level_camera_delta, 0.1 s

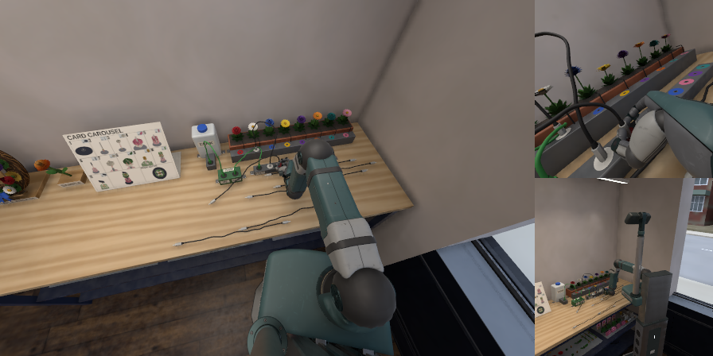R 55 850 648, -68 40 61, 66 -2 75, 1, tips 20 36 104, 18 58 108, 7 45 63. Base. Head 10 57. Camera 893, 0 84 54, 100 0 0

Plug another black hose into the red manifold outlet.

R499499499499500500499t500499500i500501500m500500500 B500500500
